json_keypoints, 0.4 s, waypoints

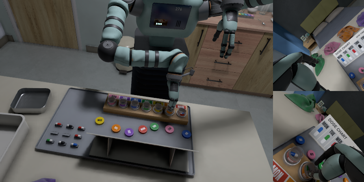R 475 7 83, 0 0 -100, 99 -15 0, 7, tips 13 25 105, 13 53 106, 5 37 62. L 474 108 391, 0 0 -100, -100 0 0, 81, tips 13 10 103, 18 -89 104, 3 -90 105. Base. Camera 1042 -196 721, -71 5 -70, 0 100 7
{"right": {"points": [475.4, 7.2, 203.1, 461.8, 9.3, 83.1, 488.6, 5.3, 83.0], "thumb": [13.0, 25.3, 105.0], "index": [12.6, 53.4, 105.8], "middle": [5.4, 36.6, 62.0]}, "left": {"points": [474.1, 108.2, 510.6, 423.6, 108.0, 390.7, 524.2, 108.1, 390.5], "thumb": [12.7, 10.3, 103.3], "index": [17.8, -89.0, 104.3], "middle": [3.4, -89.5, 105.2]}, "base": [0.0, 0.0, 0.000]}

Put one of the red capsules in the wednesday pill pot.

{"right": {"points": [487.1, -39.3, 222.6, 471.2, -36.7, 102.6, 502.4, -41.3, 102.6], "thumb": [13.0, 22.3, 105.0], "index": [12.6, 56.4, 105.8], "middle": [5.3, 36.7, 61.9]}, "left": {"points": [474.1, 108.5, 510.5, 423.6, 108.5, 390.7, 524.2, 108.6, 390.4]}, "base": [-0.1, -0.1, 0.000]}
